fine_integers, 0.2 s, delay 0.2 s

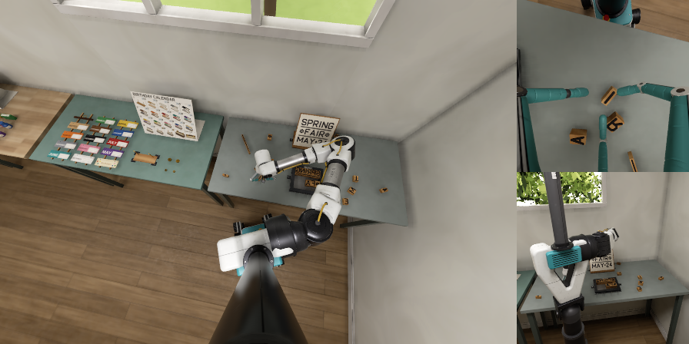R 400 -134 39, 0 -1 -100, 66 75 -1, 58, tips 0 -35 180, 31 18 180, -30 18 179. Base. Camera 33 -20 1123, 35 -8 -93, -24 -97 0
40020,-13356,3864,-11126,-29376,90,5759,0,-3539,17953,3067,1753,17964,-3014,1754,17935,0,0,0

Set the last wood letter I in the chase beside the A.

40083,-13189,3348,-11181,-29365,5,5741,0,-3535,17958,3055,1755,17973,-3008,1748,17944,-3,-6,1
